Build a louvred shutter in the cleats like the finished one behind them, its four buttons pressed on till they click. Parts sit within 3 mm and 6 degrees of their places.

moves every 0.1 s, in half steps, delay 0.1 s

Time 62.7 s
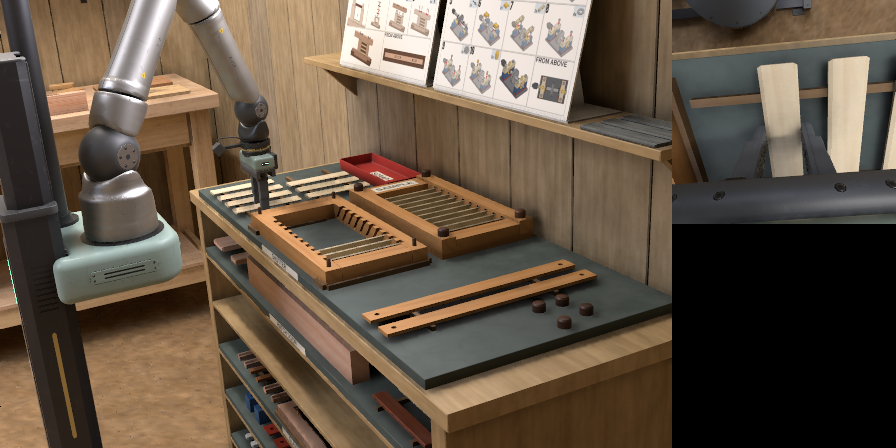C519 R445653734500600500458500591033e414516701

R501492498
R501476498
R504450493495500497500
R510424481487500494500
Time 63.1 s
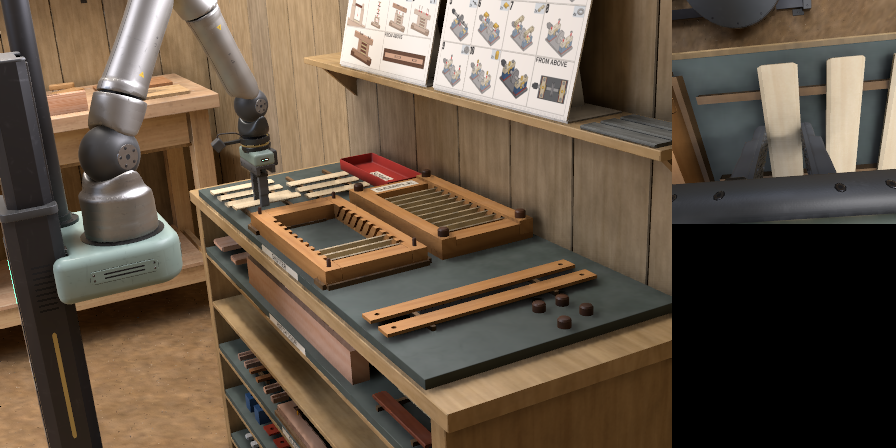C519 R445647733501600499458501591033e410513697

R524422456479500491500
R540442428476500489500
R553466410474500488500
R555486402474500488500
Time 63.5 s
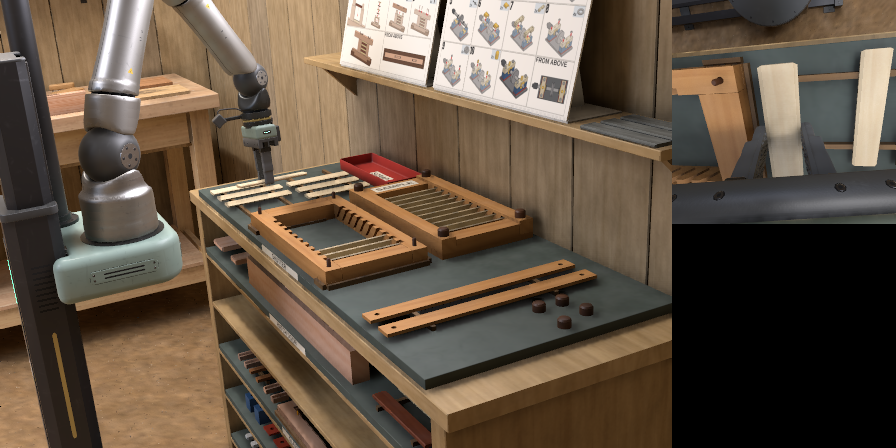C519 R453634719508598483458519589033e403508690

R557498399474500488500
R557502399474500488500
R557502399476500489500e511508517
R557502399476500489500e513510520
